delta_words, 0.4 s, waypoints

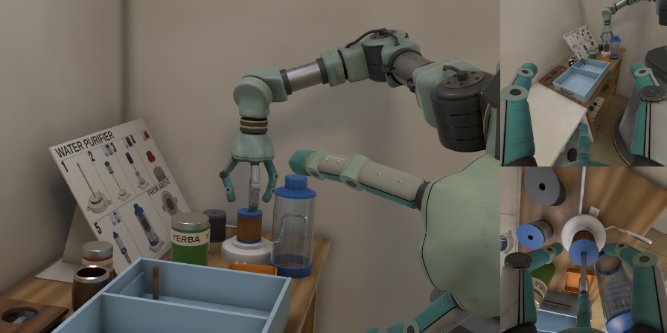R 16 369 1288, 0 100 1, 93 1 -38, 71, tips 0 -44 146, 37 22 146, -38 22 146. L 108 143 436, -37 28 89, 83 -34 45, 142, tips 0 82 147, 71 -41 147, -71 -41 147. Base. Camera 498, 1 22 97, 100 -4 0

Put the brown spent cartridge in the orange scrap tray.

R right 1 down 33 tipnear 1 close 25t500513500i489493500m511493500 L right 1 near 1 tipaway 0 B500500500
